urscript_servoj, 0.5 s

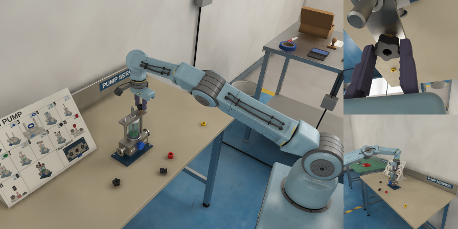R joints -1 69 -34 34 -116 -99 -60, 768 -83 1016, 0 3 -100, 96 -29 -1, 31. Torso joints 596. Base. Camera 220 840 1752, 32 -74 -59, -90 -42 5
servoj([-0.0248, 1.2068, -0.5924, 0.6007, -2.0307, -1.7221, -1.0547])
rq_move(146)
set_torso([0.596])
set_base([0.000, 0.000, 0.0000])

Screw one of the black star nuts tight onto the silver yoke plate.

servoj([-0.0978, 1.1601, -0.7333, 0.7912, -1.9639, -1.6115, -0.0905])
rq_move(185)
set_base([0.000, 0.000, -0.0001])
